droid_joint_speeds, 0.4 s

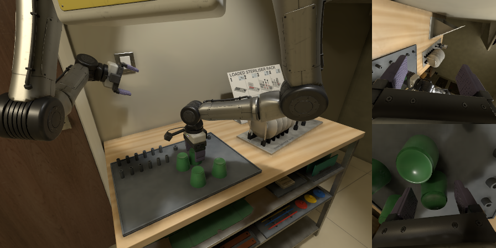R joints 11 23 -82 101 14 -80 131, 174 -42 50, 0 0 -100, 78 63 0, 72. L joints -33 0 25 136 69 -72 21, 277 248 310, 65 -61 -45, 24 -39 89, 94. Torso joints 623. Base. Camera -400 -182 474, 86 25 -45, 25 -97 -6

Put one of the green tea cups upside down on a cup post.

[0.00, 0.00, 0.00, -0.02, 0.00, 0.01, -0.01, 0.66, 0.00, 0.00, 0.00, 0.00, 0.00, 0.00, 0.00, 0.00, 0.000, 0.000, 0.000, 0.000]
